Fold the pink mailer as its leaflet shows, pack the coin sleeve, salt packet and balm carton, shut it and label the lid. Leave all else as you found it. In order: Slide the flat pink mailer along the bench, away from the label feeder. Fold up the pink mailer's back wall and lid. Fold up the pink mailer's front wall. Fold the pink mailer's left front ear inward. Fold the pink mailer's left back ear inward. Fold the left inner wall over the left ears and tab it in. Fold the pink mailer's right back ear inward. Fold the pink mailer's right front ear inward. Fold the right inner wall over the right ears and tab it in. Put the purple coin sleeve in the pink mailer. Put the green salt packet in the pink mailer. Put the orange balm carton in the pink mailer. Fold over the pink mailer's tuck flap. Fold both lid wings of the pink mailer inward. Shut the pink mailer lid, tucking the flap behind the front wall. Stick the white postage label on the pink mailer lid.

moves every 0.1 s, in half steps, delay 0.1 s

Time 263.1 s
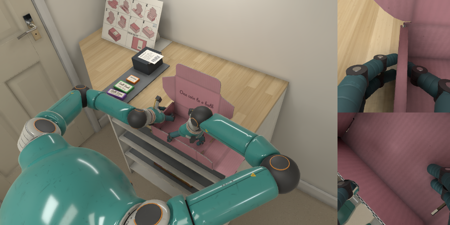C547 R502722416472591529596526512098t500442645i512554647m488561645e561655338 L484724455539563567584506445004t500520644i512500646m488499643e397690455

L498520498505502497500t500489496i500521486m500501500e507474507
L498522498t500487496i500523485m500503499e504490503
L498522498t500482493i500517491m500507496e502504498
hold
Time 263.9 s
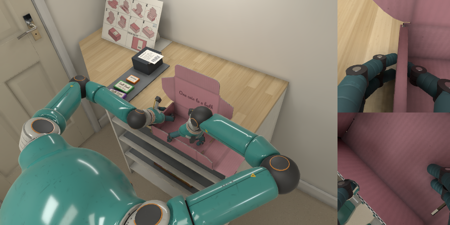C547 R502722416472591530596526512098t500442645i512554647m488561645e561655338 L485724455541563567583504445004t500519644i512499647m488498643e398681458

R497470493499502504500t500506501i500497500m500494502 L498524500
R499440496t500514501i500490500m500488502
R504426487502500502500t500522500i500483500m500482502
R519428473t500498500i500499500m500498500e507458461
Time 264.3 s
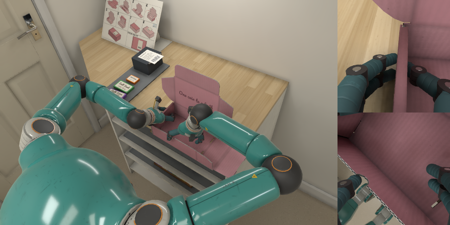C547 R501715414471591530596527511089t500448646i512551647m488556647e562652337 L485724455541563566583504445004t500519644i512499647m488498643e398681458

R539440464501502504500t500500499i500496499m500495499e513464437
R575468476508508524500t500499500i500498500m500498499
R611496491517514544500t500505499i500496499m500497499
R632512502521518552500t500502500m500495500
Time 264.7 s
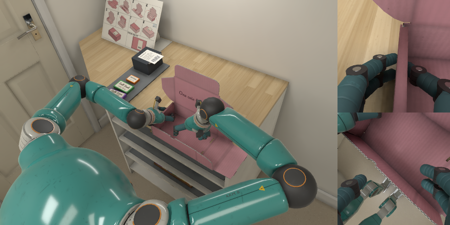C547 R510702409465588533594533510074t500454646i512543647m488547647e565647322 L485724455541562567583504445004t500519644i512499647m488498643e398681458

R635514507523518553500m500499500
R630522512525518555500t500509500i500493500m500493500
R624532520527518557500t500502500i500500501m500497500
R603546528525516557500t500505500i500497500m500496500
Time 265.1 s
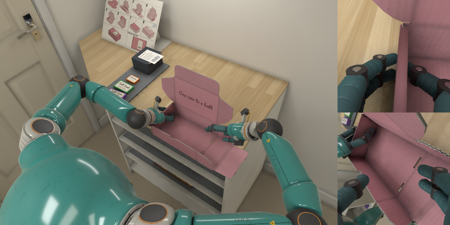C547 R538705410441561553575566507067t500457646i512540646m488543647e567660305 L485724455541562566583504445004t500519644i512499647m488498643e398681458

R577558536523512557500t500497500i500503500m500500499
R536550541517506544500m500501500
R484526544508500522500m500501500
R447502523498496510500e498506514
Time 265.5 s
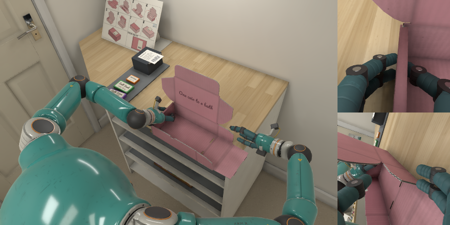C547 R554715416429526565545588514064t500459646i512540647m488541646e565682312 L485724455541563566583504445004t500519644i512499647m488498643e398681458

R436492481488498510500e507480469
R433490462481504515500
R425492475479510519500
R423494501480516519500m500498500
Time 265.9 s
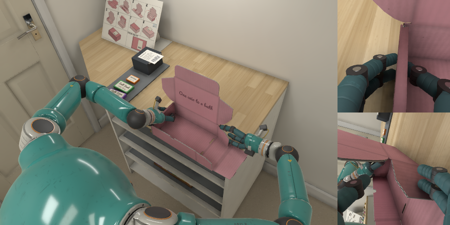C547 R542713415427523564536593508066t500458646i512541647m488543647e565680308 L485724455541562566583504444004t500519644i512499647m488498643e398681458

R429496522483522515500 L496526501
R443498537488526512500m500497500
R460500544490530508500m500498500
R476500545495528505500
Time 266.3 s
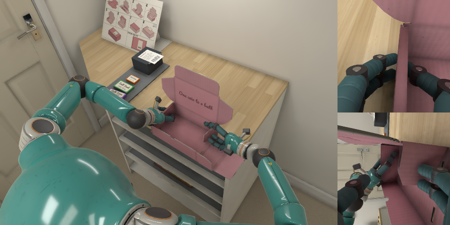C547 R527712418435523572525596492066t500458646i512541646m488541647e565679304 L485724455541562566583504444004t500519644i512499647m488498643e398681458

R489502539497522504500m500501500
R495502528500516502500
R500502514i500499500
hold
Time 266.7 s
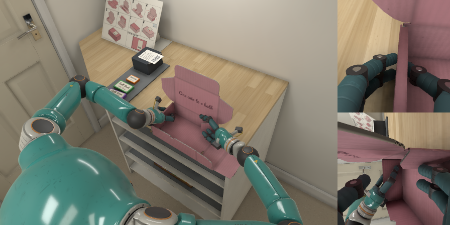C547 R523712426447524581520597485066t500458646i512541646m488541647e565679307 L485724455541563566583504445004t500519644i512499647m488498643e398681458

hold
hold
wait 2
R501502504
R501504504
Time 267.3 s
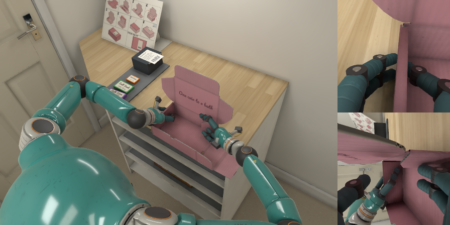C547 R524712427448523582520597485066t500458646i512541646m488541647e565679307 L485724455541563566583504445004t500519644i512499647m488498643e398681458

hold
hold
hold
R524500476500488500500
R551500452500476500500e503488472
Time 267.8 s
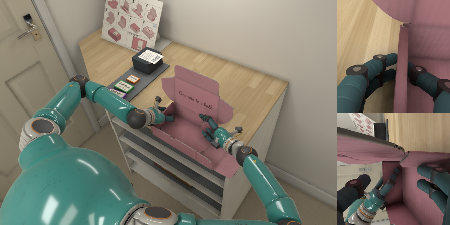C547 R524713427448523582520597485065t500458646i512540646m488541647e565680308 L485724455541563566583504445004t500519644i512499647m488498643e398681458

R574502448498474502500e503484482
R578502449495476505500
R546502423495486505500
R505502391495500503500
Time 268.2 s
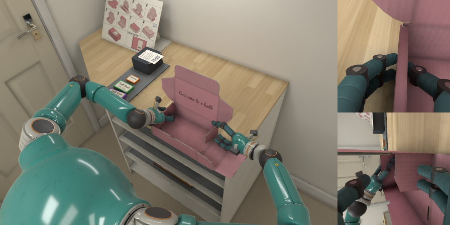C547 R537713416434524571521597487065t500458646i512540646m488541647e566677303 L485724455541563566583504445004t500519644i512499647m488498643e398681458

R479502377495506503500
R470502379495506503500e480434395
R454504391495506505500e476430417
R437504408497508508500e477436435
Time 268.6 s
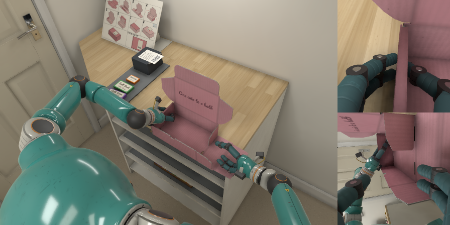C547 R535713391435525572519597484065t500458646i512540646m488541647e563667282 L485724455541562566583504445004t500519644i512499647m488498643e398681458

R431504464
R445502525500500502500
R486500567500490502500
R526498582500484500500
